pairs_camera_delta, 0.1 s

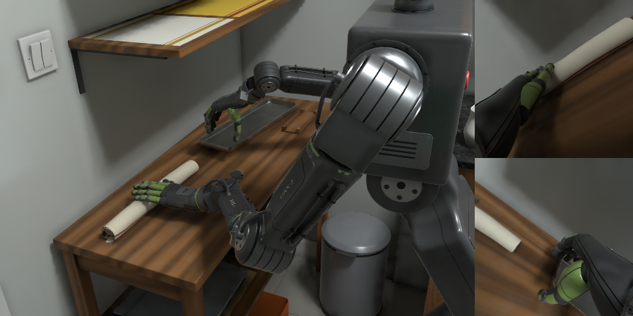R -42 -72 1390, -10 84 53, -89 -32 34, 68, tips 15 5 125, 21 88 126, 4 88 125, -12 89 122, -27 91 108. L -177 144 1261, -41 66 64, 80 59 -10, 30, tips 55 -104 74, 27 -145 96, 4 -153 102, -18 -145 98, -40 -125 82. Base. Camera 680, -5 -88 -46

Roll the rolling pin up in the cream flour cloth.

R: position x=+0 y=+0 z=+0 grip=-1 thumb thumb_x=+0 thumb_y=+0 thumb_z=+0 index index_x=+0 index_y=+0 index_z=+0 middle middle_x=+0 middle_y=+0 middle_z=+0 ring ring_x=+0 ring_y=+0 ring_z=+0 | L: position x=-18 y=+0 z=+9 rotation rx=-0.1 ry=+0.4 rz=-0.9 grip=+1 thumb thumb_x=+0 thumb_y=+1 thumb_z=+0 index index_x=+1 index_y=-2 index_z=-5 middle middle_x=+0 middle_y=+0 middle_z=+0 ring ring_x=+0 ring_y=+0 ring_z=+0 little little_x=+0 little_y=+2 little_z=+3 | base forward=+0 left=+0 turn_left=+0.0
